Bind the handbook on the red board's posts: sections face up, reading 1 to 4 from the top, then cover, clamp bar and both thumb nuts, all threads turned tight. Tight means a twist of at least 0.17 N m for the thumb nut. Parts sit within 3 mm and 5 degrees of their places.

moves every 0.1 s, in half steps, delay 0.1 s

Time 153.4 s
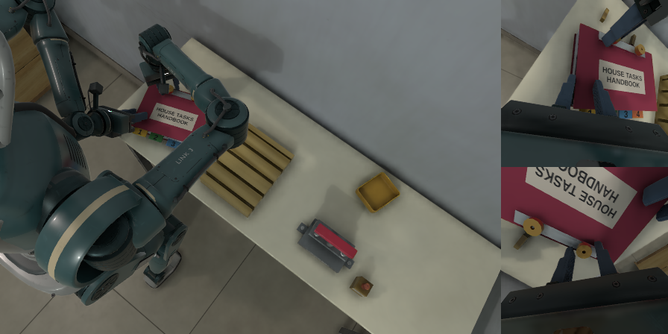C570 R453730391500600501409500460035e497661331 L433731370546571554588473460031e383664406

R501502499500508500500 L501508501
R501502499500546500500
R500500500500588500493e499512499
R500500500500608500500
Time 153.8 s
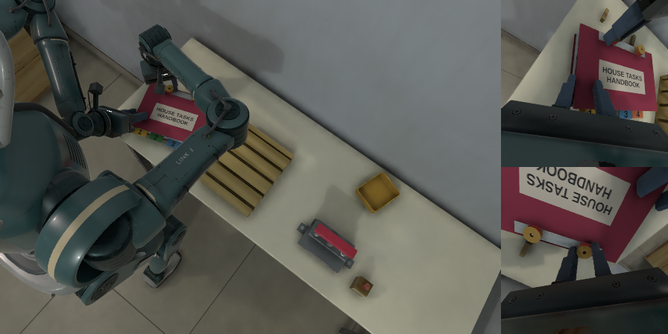C570 R453730391500600501402501481024e497661331 L433731370546570554588473461031e383664406

R500500500499612501500
R500500500499614501500
R500500500501614501500
R500502500501612501500
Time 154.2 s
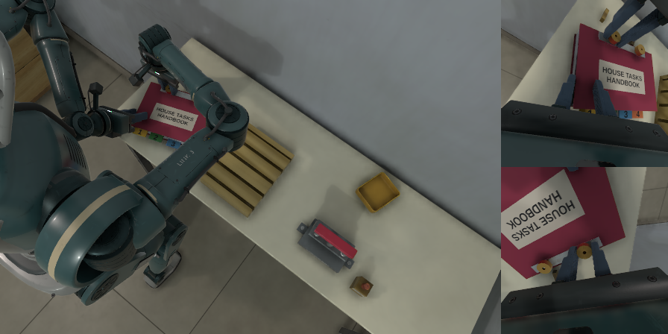C570 R453730391501600500419501558024e497664331 L433731370546570554588473461031e384665406

R500502500500614503500
R500502500500614503500
R500502500500614503500e500518494
R500502500501614501500
